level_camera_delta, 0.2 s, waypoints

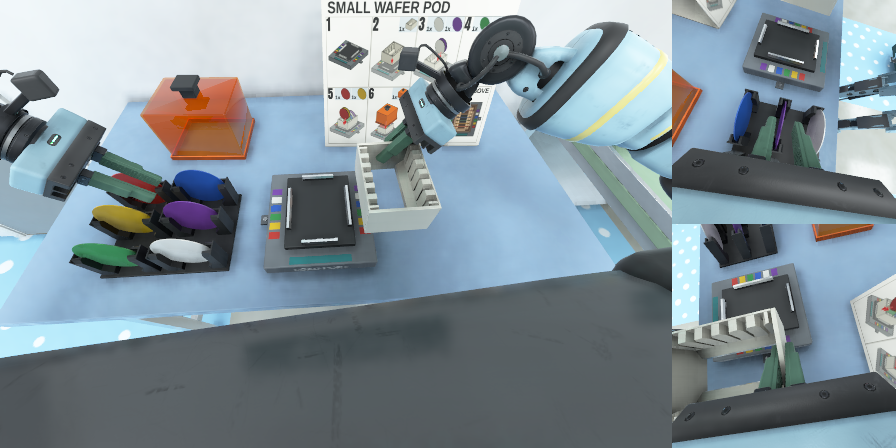R 90 323 339, -58 81 -4, -8 -1 100, 6. L -305 301 241, 63 77 5, 8 -1 -100, 24. Base. Head -8 60. Camera 1256, 0 87 49, 100 0 0

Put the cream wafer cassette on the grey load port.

R404502506499494501495 L507513502500500500500 B500501500
